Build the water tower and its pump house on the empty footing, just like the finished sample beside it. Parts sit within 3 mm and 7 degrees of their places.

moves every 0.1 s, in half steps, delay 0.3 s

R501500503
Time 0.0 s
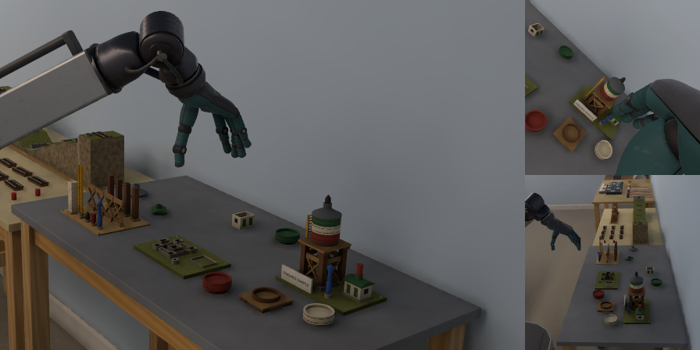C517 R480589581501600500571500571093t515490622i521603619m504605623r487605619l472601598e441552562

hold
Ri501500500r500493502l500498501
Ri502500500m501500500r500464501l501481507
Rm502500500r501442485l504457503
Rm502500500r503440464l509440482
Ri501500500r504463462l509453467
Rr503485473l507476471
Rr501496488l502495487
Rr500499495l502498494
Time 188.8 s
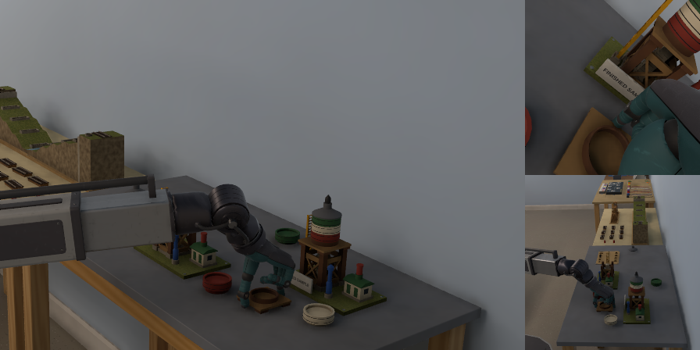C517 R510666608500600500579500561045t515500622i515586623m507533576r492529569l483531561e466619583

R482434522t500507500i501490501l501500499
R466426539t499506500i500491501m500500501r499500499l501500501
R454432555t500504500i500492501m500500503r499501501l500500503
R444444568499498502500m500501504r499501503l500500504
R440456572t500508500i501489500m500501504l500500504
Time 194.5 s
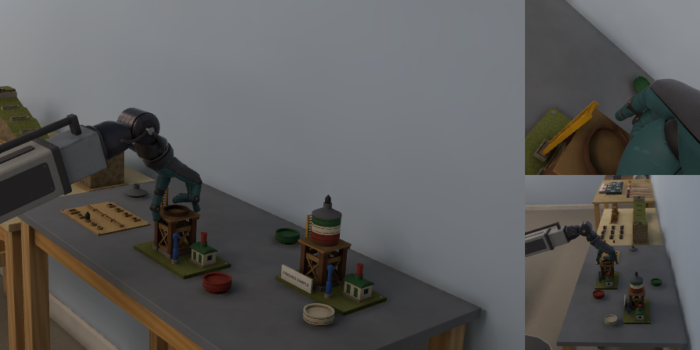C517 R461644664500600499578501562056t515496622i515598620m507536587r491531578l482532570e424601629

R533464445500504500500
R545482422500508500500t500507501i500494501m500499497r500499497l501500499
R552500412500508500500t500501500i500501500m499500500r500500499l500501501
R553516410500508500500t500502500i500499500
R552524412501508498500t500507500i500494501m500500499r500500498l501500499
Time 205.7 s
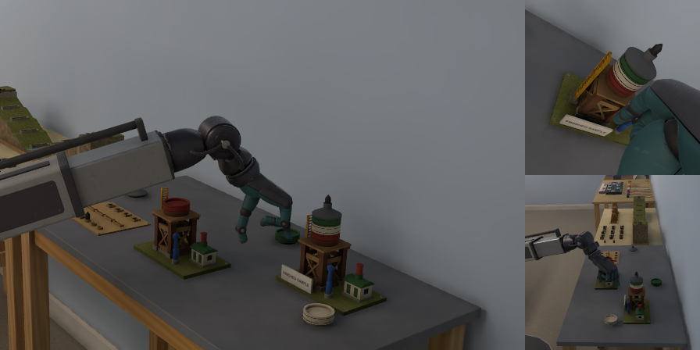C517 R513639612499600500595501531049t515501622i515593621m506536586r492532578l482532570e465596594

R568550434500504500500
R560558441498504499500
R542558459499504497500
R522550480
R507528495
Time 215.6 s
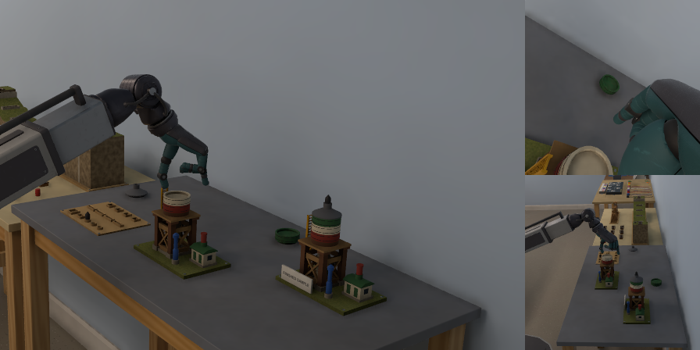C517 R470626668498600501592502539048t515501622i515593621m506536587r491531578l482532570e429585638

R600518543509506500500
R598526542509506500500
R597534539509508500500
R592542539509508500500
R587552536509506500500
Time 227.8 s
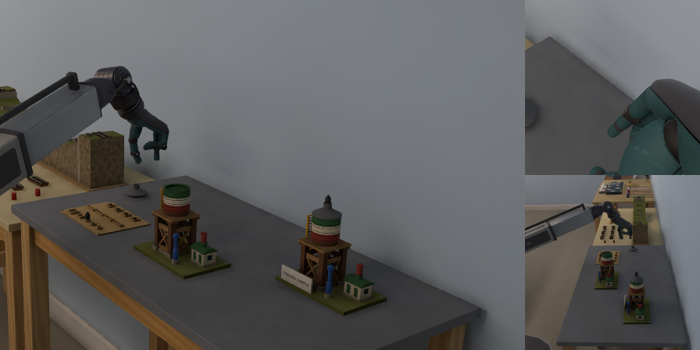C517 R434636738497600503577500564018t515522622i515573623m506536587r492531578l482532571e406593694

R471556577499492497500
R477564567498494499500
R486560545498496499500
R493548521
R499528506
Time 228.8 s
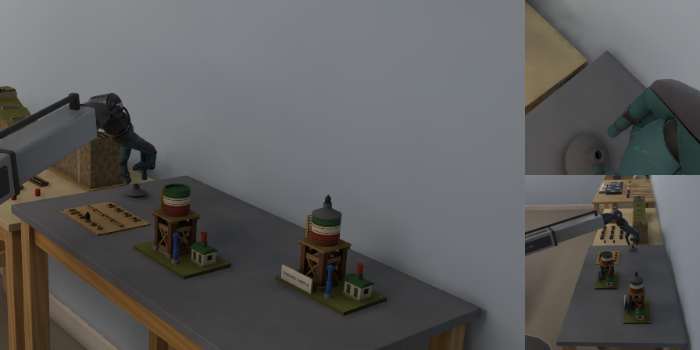C517 R424656763500600500570500571018t515522622i515573623m506536587r492531578l482532571e399610717

R501508498t500505500i500490499
R501514498t500508500
R501518498t500511500i500495499
R501516498t500510500i500498500
R502512501t500504500i500501500
R502508501t500503500i500501500
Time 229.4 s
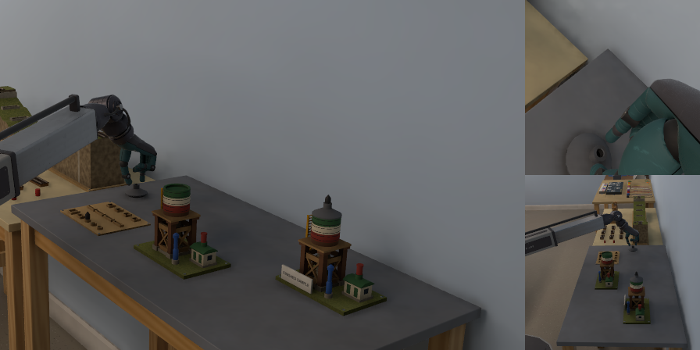C517 R424658763500600500570500571008t515527622i515564622m506536587r492531578l482532571e399612717

Rt500499500i500497500
Ri500498500
Ri500502501
Rt500507498i500499500m500500499r500500499l500500499
Rt501514496i501491498m500498496r500499496l501500497
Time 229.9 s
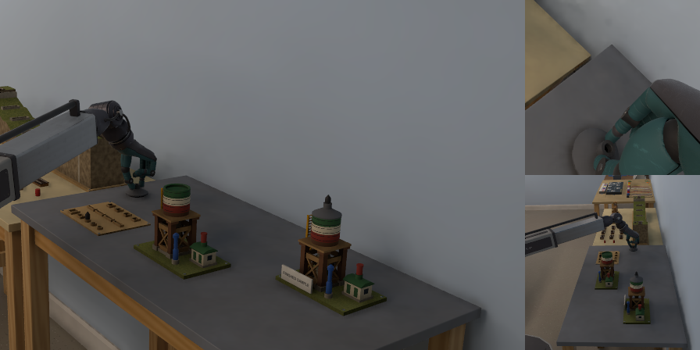C517 R424661763500600500570500571001t515533622i516563622m506536587r492531578l482532571e399614717

Rt502517494i502486497m500498496l502499496
Ri502486497m500498496r500499496l502499496
Rt502514495i503485496m500498496r500499496l502499496
Rt502515495m500498496r500499496l501499496
Rt502514495i502487497m500499496r500499496l501499496
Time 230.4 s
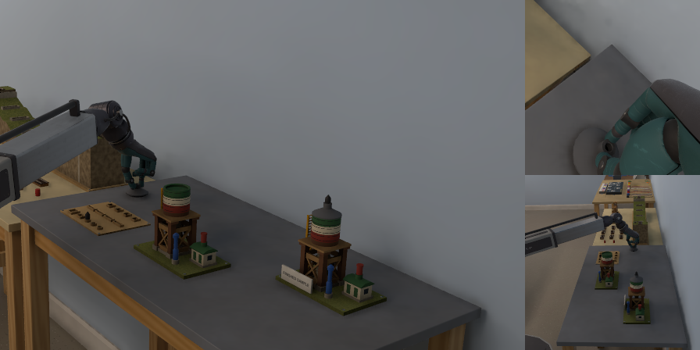C517 R424661763500600500570500571000t515537621i516563622m506535584r492530575l483531567e399614717

Rm501499496r500499496l501500496
Rt502515494i501486496m501499496r500499496
R501498498t502513495i501489497m500499496r500499496l500500498
Rt502511496i501491498m500499496r500499496l500500498
Rt502512495i501489497m500499496r500500496
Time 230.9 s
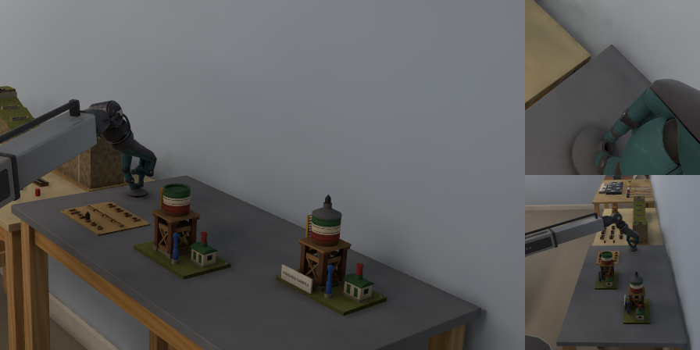C517 R424661763500600500570500571000t515537622i517562622m507533578r492529570l484530560e399614717

Rt503514494i502486496m500500497l500501499
Ri502485496m500500497
Rm500501498r500501497
R503490499m500501498
R503476499
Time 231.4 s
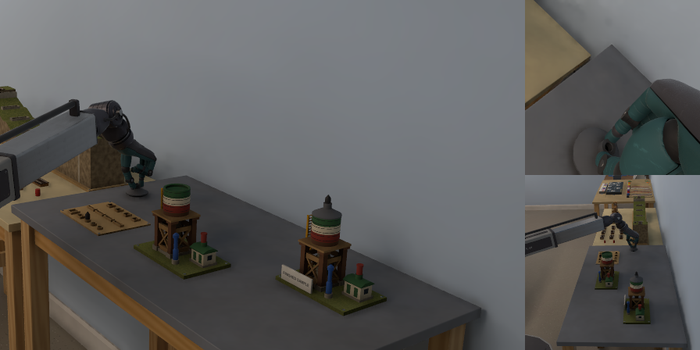C517 R424661763500600500570500571000t515538622i516563622m507532573r492528566l483530557e399614717

R504452493
R506426485
R512412468
R521414446500502500500
R528424424t501514495l501500500
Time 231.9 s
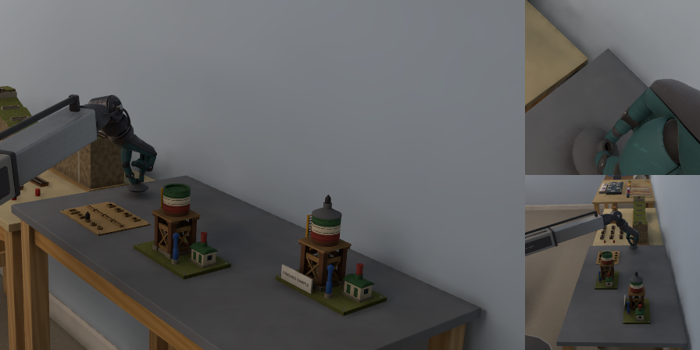C517 R424654762500600500570500571000t516538621i516563622m507533570r492529564l483531557e399605715

R531438415500502500500
R534448409500504500500
R536454404
R537460402
R536468401497504501500
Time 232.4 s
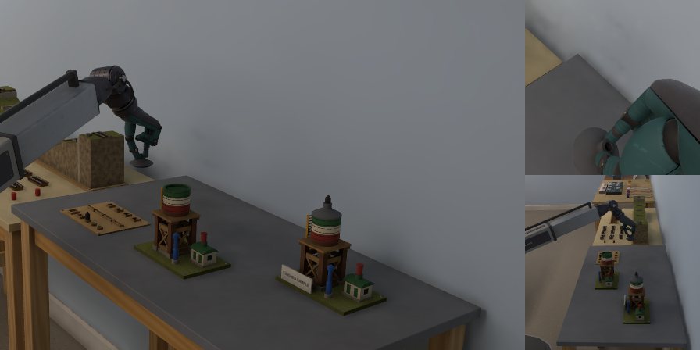C517 R431634745500600501572499570000t515538622i516563622m507533570r492529564l483531556e404590698

R536470401
R539474399500504500500
R539476399500504500500
R538478396
R537480398499502502500
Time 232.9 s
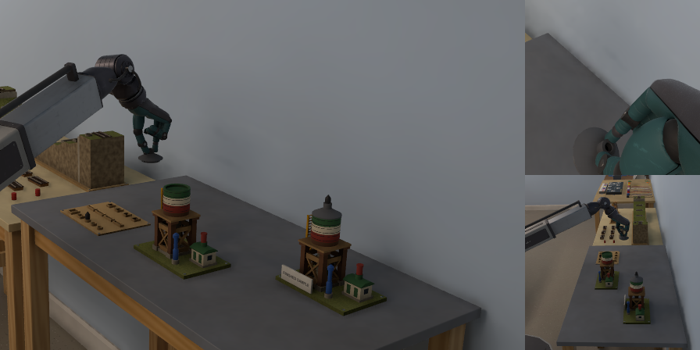C517 R440624719500600500574500568000t515538622i516563622m507533570r492529564l483531556e411583674

R537484398499504502500
R539486399
R538490396498504499500
R538494396498504499500
R539498399
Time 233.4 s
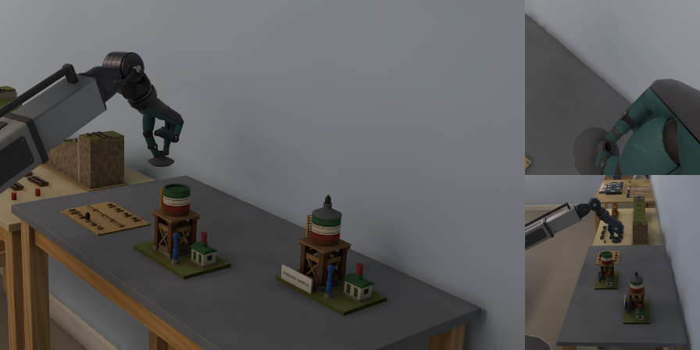C517 R449619691500600501576500565000t515538622i516563622m507533570r492529564l483531556e418579649

R534504414497502501500
R524512436
R515512463500502500500
R508508484500502500500
hold
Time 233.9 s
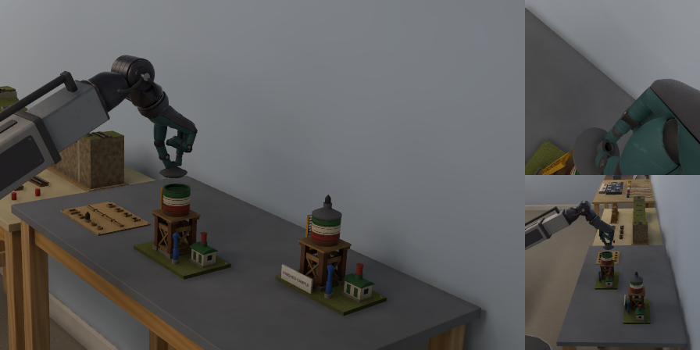C517 R459618666500600500577500564000t515538622i516563622m507533570r492529564l483531556e423580629

hold
hold
hold
hold
R501502503
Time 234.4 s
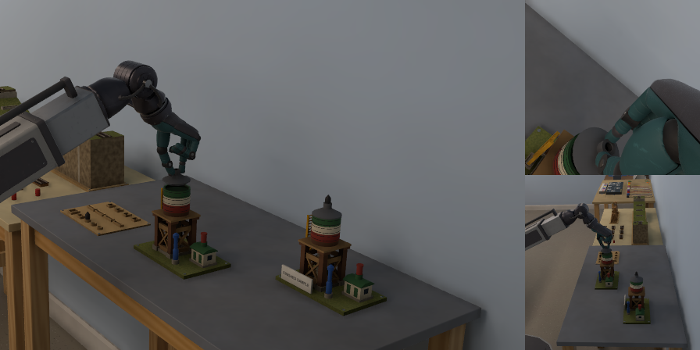C517 R460620662500600500578500563000t515538622i516563622m507533570r492529564l483531556e423581627

hold
hold
hold
R504504500
R506508501
R504510500
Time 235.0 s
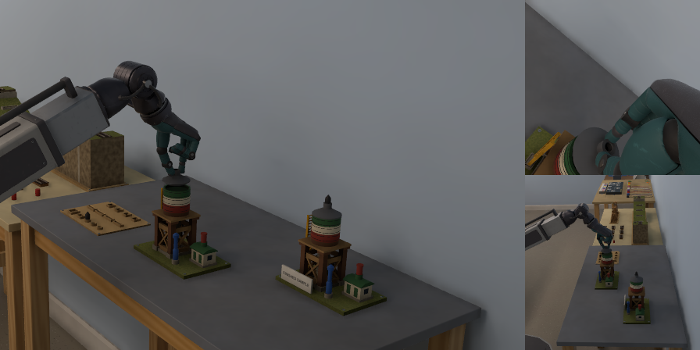C517 R460620663500600500578500563000t515538622i516563622m507533570r492529564l483531556e423581628

R502512501
R502512501
R502510501
R502508501
R502508501
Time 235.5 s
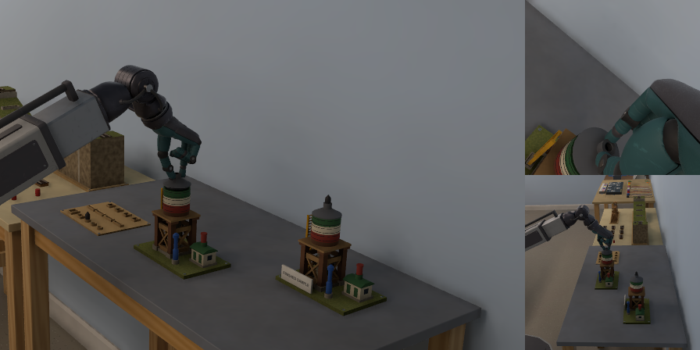C517 R460623663500600500578500563000t515538622i516563622m507533570r492529564l483531556e424584628

hold
hold
Rt502511496i502489498
Rt501504499i501496499r500500499
R503500499t500499500i500501500r500500501
Rr499500500
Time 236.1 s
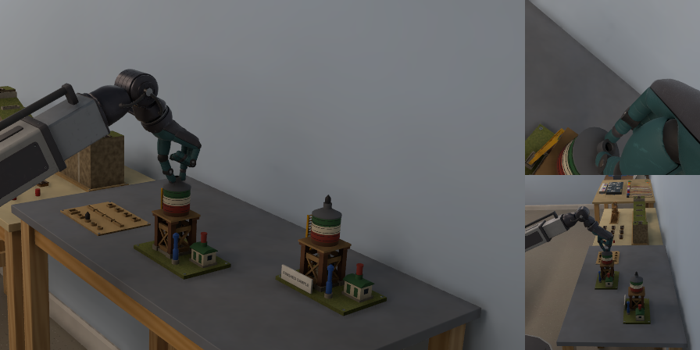C517 R460624663500600500578500563000t515538622i516563622m507533570r492529564l483531556e424585628

Rr500500499
Rt500499500i500501500r500500499
Rt500497500i500503500
Rt500491500i499509500m500500504r500500503l500499503
Rt500488500i499509500m500501505r499499505l499500509
Rt500491500m499502511r499501509l499500507
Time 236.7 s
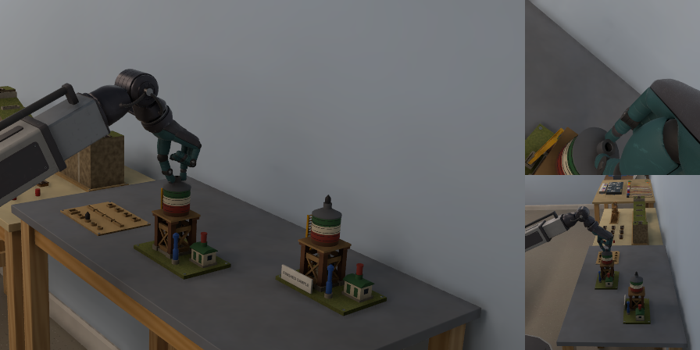C517 R460624663500600500578500563000t515535622i516566623m507533570r493529564l483531556e424585628

Ri500502500m500501506
Ri500499500l500502507
Rm500501503r499502505
Ri500498500r500501503l500502505
Ri500498500r500501502
